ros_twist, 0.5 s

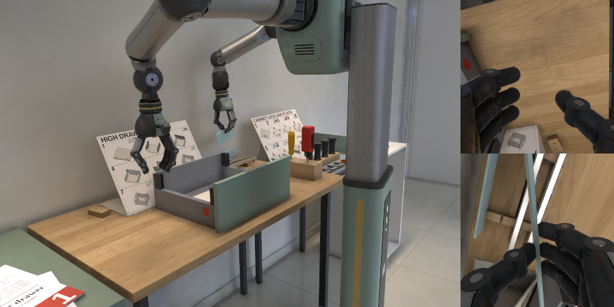R 573 -282 201, -7 -2 -100, -97 -21 7, 0, tips 0 -9 145, 23 8 146, 0 8 146, -23 8 146. L 362 444 240, 1 0 -100, 48 87 0, 36, tips 0 28 145, 23 -26 146, 0 -26 146, -23 -26 146. Base. Camera -336 1220 521, 49 -83 -24, -86 -50 -4

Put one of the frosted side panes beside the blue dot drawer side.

right_twist: {linear: {x: -0.183, y: 0.156, z: 0.003}, angular: {x: -0.02, y: 0.02, z: 1.51}}
right_gripper: {position: 0.000}
right_thumb: {thumb_x: 0.000, thumb_y: 0.000, thumb_z: 0.000}
right_index: {index_x: 0.000, index_y: 0.000, index_z: 0.000}
right_middle: {middle_x: 0.000, middle_y: 0.000, middle_z: 0.000}
right_ring: {ring_x: 0.000, ring_y: 0.000, ring_z: 0.000}
left_twist: {linear: {x: 0.000, y: 0.001, z: 0.000}, angular: {x: 0.00, y: 0.00, z: 0.00}}
left_gripper: {position: 0.037}
left_thumb: {thumb_x: 0.000, thumb_y: 0.000, thumb_z: 0.000}
left_index: {index_x: 0.000, index_y: 0.000, index_z: 0.000}
left_middle: {middle_x: 0.000, middle_y: 0.000, middle_z: 0.000}
left_ring: {ring_x: 0.000, ring_y: 0.000, ring_z: 0.000}
cmd_vel: {linear: {x: 0.000, y: 0.000}, angular: {z: 0.000}}
